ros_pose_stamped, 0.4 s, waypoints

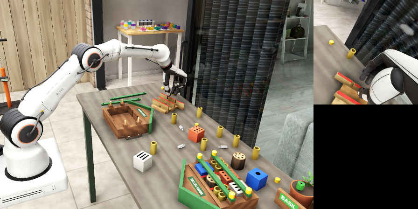R 848 271 81, 0 0 -100, 96 28 0, 19, tips 21 46 177, 34 87 178, 9 86 178, -14 57 94, -31 56 84. Base. Camera 85 -987 720, 42 79 -44, 89 -45 4
pose: {position: {x: 0.8482, y: 0.2707, z: 0.0810}, orientation: {x: -0.600, y: -0.800, z: -0.001, w: 0.000}}
gripper: {position: 0.0192}
thumb: {thumb_x: 0.0215, thumb_y: 0.0460, thumb_z: 0.1766}
index: {index_x: 0.0336, index_y: 0.0867, index_z: 0.1781}
middle: {middle_x: 0.0087, middle_y: 0.0862, middle_z: 0.1781}
ring: {ring_x: -0.0140, ring_y: 0.0572, ring_z: 0.0938}
little: {little_x: -0.0306, little_y: 0.0558, little_z: 0.0844}
base: {forward: 0.0000, left: 0.0000, turn_left: 0.000}

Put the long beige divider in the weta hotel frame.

pose: {position: {x: 0.8492, y: 0.2655, z: 0.0485}, orientation: {x: -0.600, y: -0.800, z: -0.001, w: 0.000}}
gripper: {position: 0.0193}
thumb: {thumb_x: 0.0216, thumb_y: 0.0461, thumb_z: 0.1772}
index: {index_x: 0.0337, index_y: 0.0870, index_z: 0.1781}
middle: {middle_x: 0.0086, middle_y: 0.0865, middle_z: 0.1782}
ring: {ring_x: -0.0140, ring_y: 0.0572, ring_z: 0.0940}
little: {little_x: -0.0298, little_y: 0.0558, little_z: 0.0837}
base: {forward: -0.0001, left: 0.0002, turn_left: 0.000}
